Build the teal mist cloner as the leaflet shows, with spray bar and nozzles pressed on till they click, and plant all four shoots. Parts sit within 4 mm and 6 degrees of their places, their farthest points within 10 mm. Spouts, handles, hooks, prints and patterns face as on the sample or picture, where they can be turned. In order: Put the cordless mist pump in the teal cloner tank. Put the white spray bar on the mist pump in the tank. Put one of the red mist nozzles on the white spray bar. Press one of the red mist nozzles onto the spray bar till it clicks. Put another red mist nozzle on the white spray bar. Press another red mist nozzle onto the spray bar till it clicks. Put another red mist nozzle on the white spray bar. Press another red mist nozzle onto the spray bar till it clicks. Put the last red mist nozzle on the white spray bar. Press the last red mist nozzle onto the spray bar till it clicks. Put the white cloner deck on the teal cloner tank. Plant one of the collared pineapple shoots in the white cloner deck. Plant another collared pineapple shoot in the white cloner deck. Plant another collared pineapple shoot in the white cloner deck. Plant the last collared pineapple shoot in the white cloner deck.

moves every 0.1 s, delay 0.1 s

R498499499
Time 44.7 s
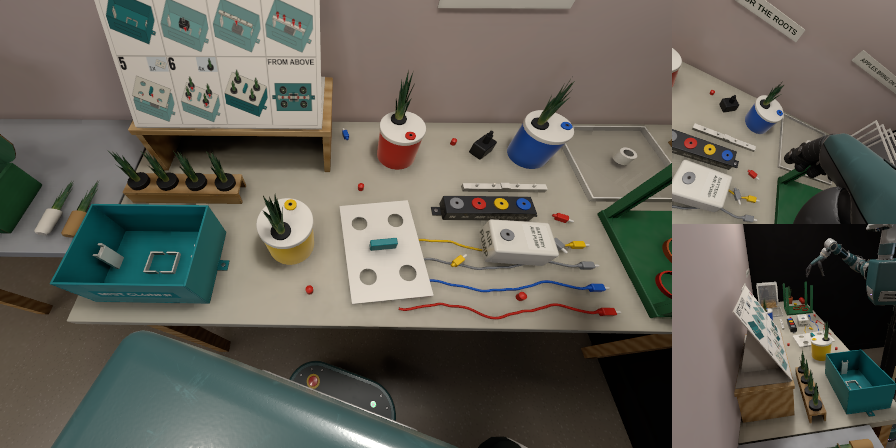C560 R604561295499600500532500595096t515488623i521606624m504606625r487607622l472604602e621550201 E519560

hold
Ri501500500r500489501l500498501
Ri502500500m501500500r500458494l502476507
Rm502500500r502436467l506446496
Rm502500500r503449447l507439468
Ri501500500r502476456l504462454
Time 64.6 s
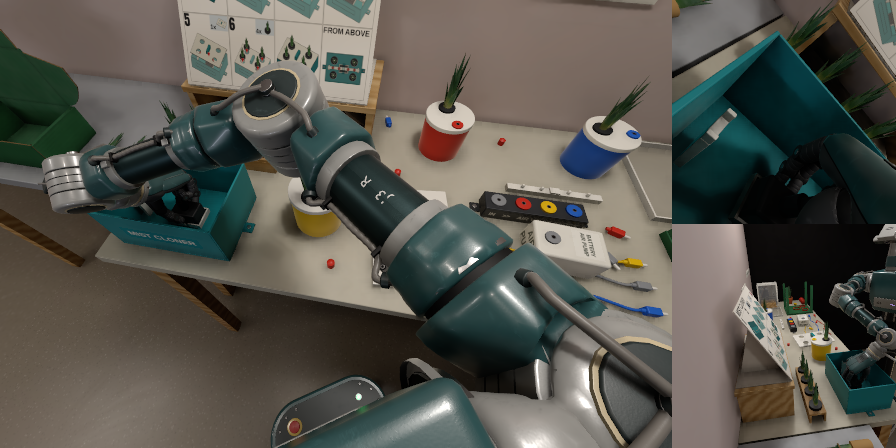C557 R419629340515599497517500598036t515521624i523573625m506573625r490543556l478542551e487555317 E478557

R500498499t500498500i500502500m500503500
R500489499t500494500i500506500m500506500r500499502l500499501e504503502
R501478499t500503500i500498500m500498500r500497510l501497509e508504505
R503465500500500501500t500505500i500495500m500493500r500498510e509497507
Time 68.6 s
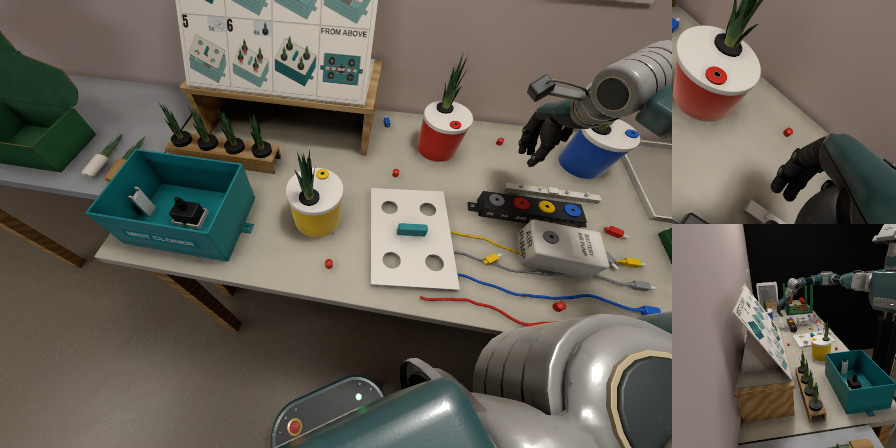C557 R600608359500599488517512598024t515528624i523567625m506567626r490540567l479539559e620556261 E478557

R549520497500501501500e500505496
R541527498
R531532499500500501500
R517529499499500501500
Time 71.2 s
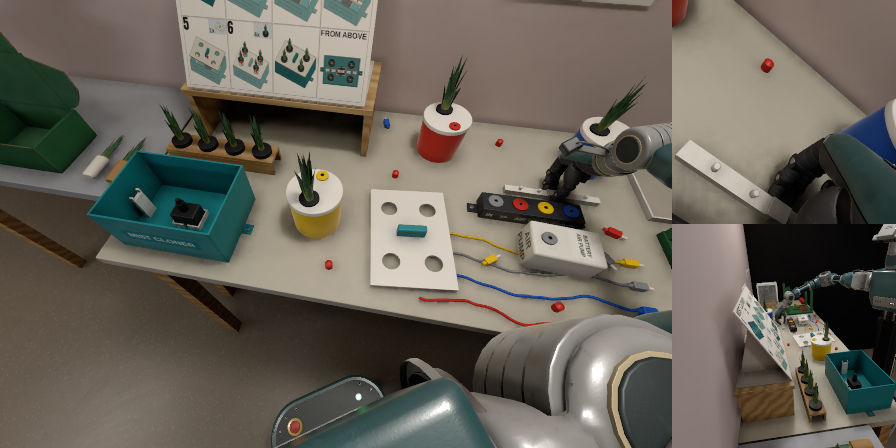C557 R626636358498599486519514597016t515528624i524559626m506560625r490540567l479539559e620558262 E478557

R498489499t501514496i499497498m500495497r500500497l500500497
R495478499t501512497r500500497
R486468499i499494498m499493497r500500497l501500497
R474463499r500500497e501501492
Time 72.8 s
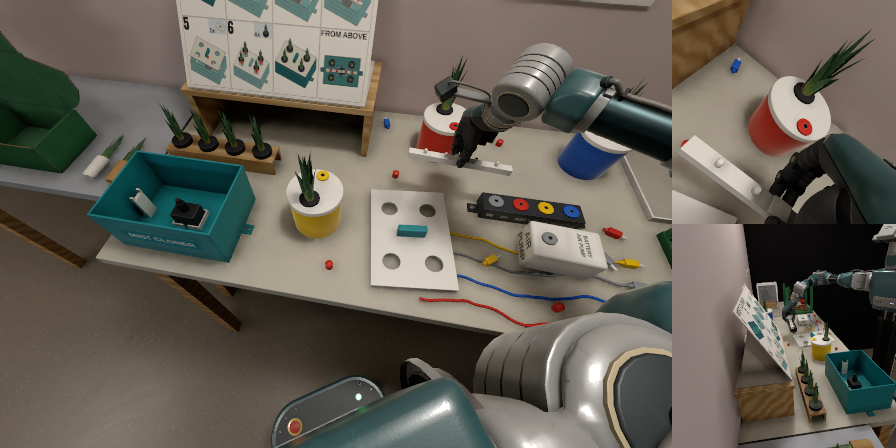C557 R560610360497599486519514597013t515532624i523560625m506559625r490542556l478541551e616554279 E478557

R444493500
R444493500
R444494500e471488539
R444493501
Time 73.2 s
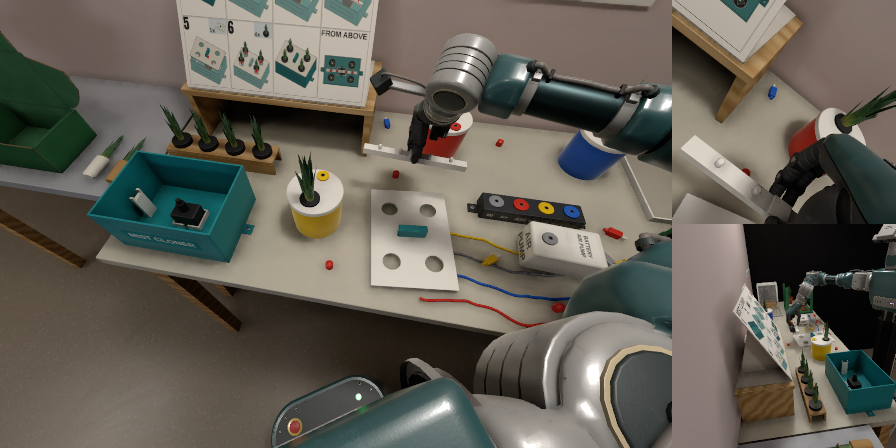C557 R536607360497599486518514597013t515532624i523560625m506559625r490542556l478542551e607552296 E478557

R445492501
R445494499
R444494498
R444493497501500501500e456491530
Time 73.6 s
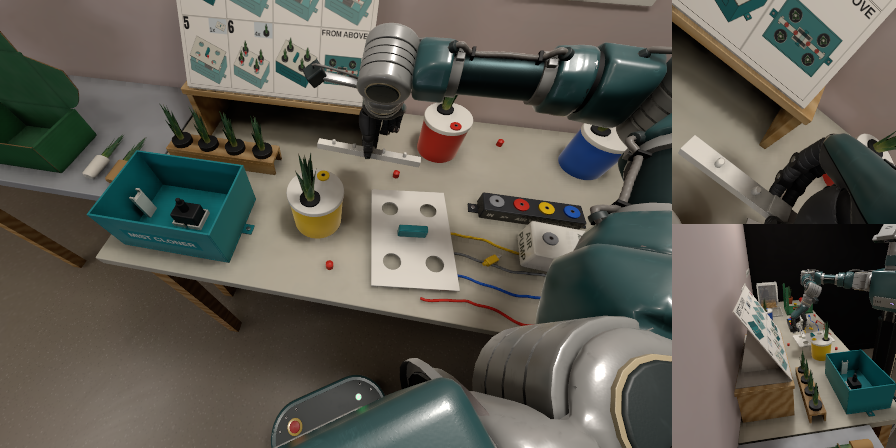C557 R513604360497599486519514597013t515532624i523560625m506559625r490542556l478542551e591547313 E478557

R444493496
R445493496t499510497r500501500
R445494495
R445493494e450494517
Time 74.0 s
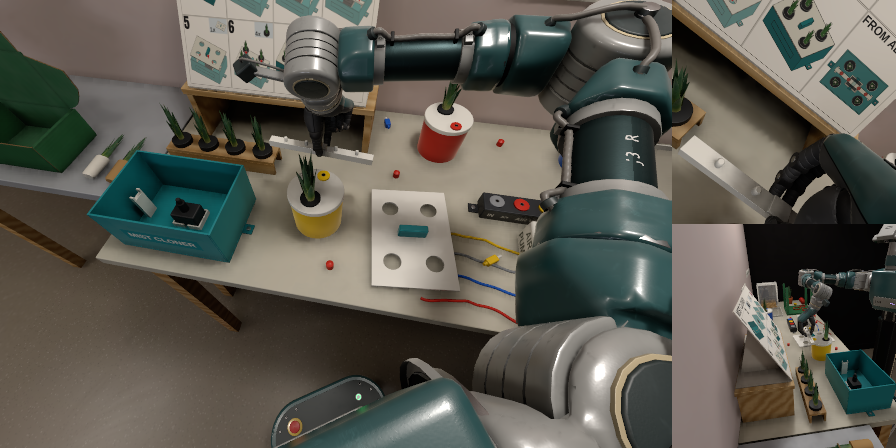C557 R489602359497599487519513597013t515532624i523560625m506559625r490543556l478542551e571544326 E478557

R445493492e450492513
R445493490
R445493489
R446493487
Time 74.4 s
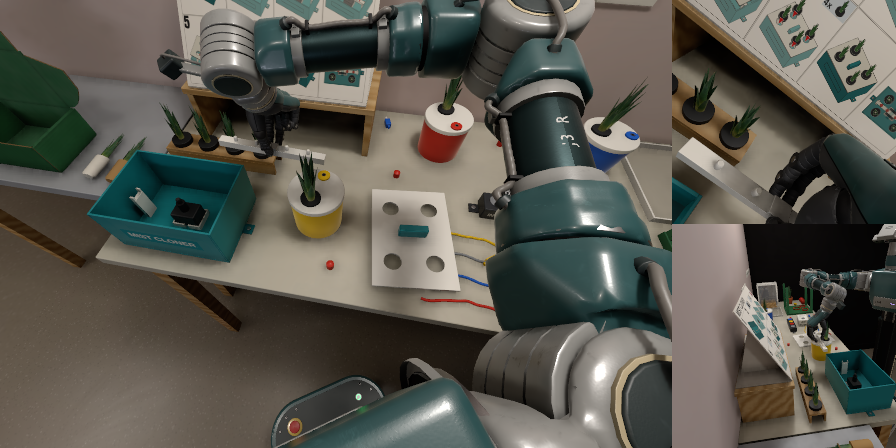C557 R466599356497599487519513597013t514532623i523560625m506559625r490543556l478542551e549541332 E478557

R446494485e449496499
R447494483
R448494480500499501500
R449497478
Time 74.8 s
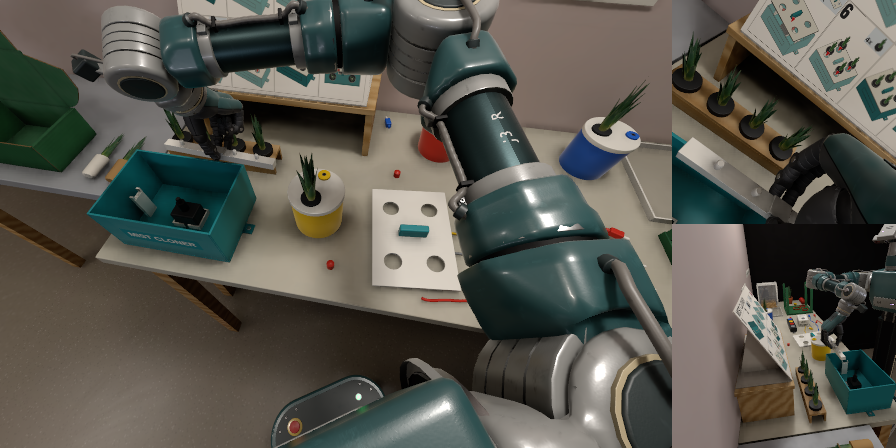C557 R443596350497599487518513597013t514532623i523560625m506559625r490543556l478542551e527539332 E478557

R451506479
R456515480e453508486
R467526484
R479534489
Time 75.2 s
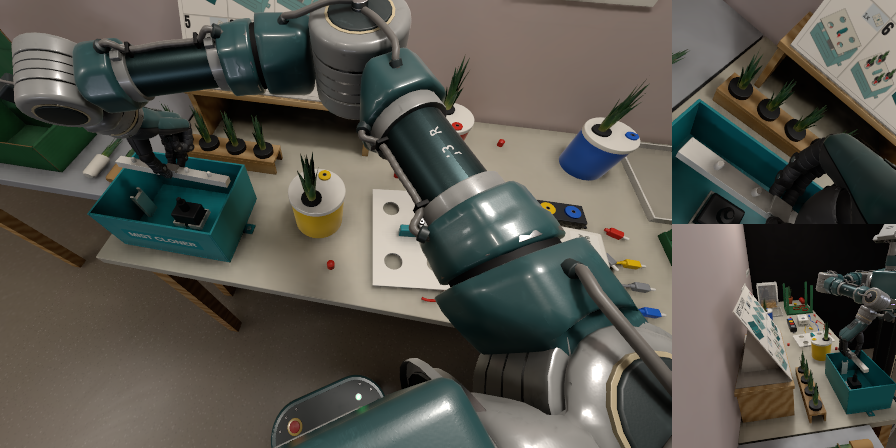C557 R423600341496599487518513598013t514532623i523560625m506559625r490543556l478542551e506542327 E478557

R490532495
R497523498
R500511499
R501503499t501510498i500496499m500493497
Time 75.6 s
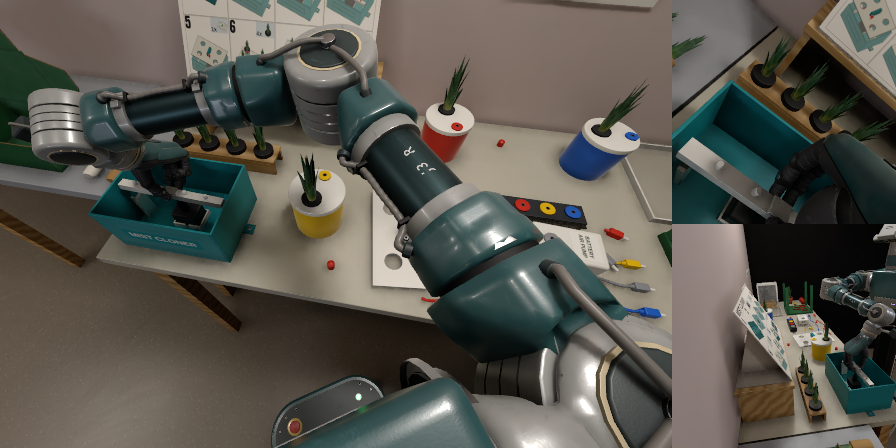C557 R419613340496599487518513598013t514532623i523559625m506559625r490543556l478542551e500549324 E478557

hold
hold
hold
hold
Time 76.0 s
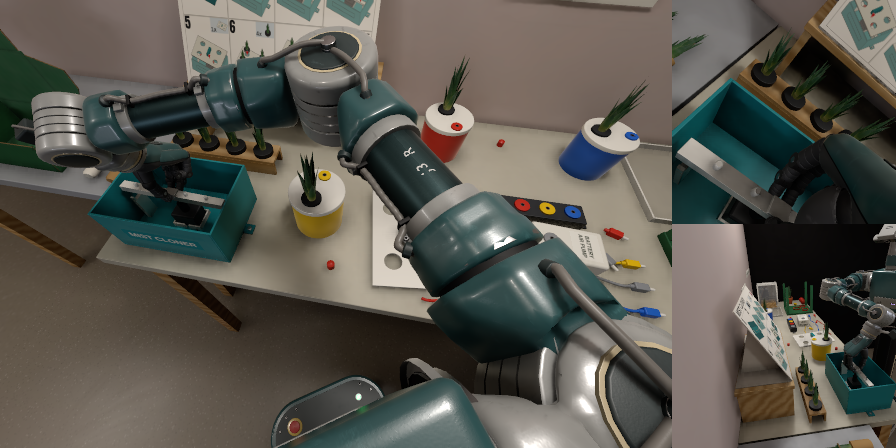C557 R419613340496599487518513598013t515531624i524560625m507559625r490543556l478542551e500550325 E478557

hold
R501500499
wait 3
R500503500500500497500
R500507501500500494500
